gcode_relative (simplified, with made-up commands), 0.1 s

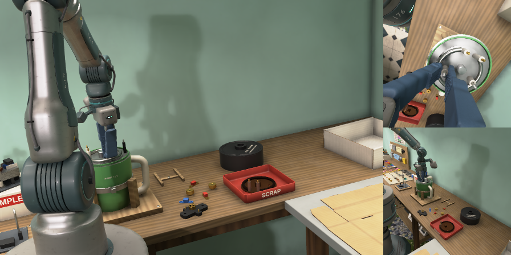R 425 32 185, 1 1 -100, 82 58 1, 12. Camera -866 -457 681, 93 17 -31, 15 -98 -10

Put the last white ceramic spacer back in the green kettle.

G91 G1 X0.0 Y0.0 Z0.0 A0.0 B0.0 C0.0 S22.1
